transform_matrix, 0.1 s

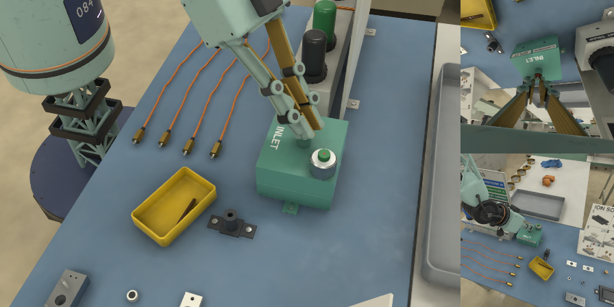R 705 -307 125, 55 -25 -80, 41 91 0, 12. Camera 785 -800 646, -25 59 -76, 95 30 -7
matrix: -0.727 0.413 0.549 0.705 0.329 0.911 -0.249 -0.307 -0.602 0.000 -0.798 0.125; gripper: 0.012

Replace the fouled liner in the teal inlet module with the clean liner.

gripper: 0.027
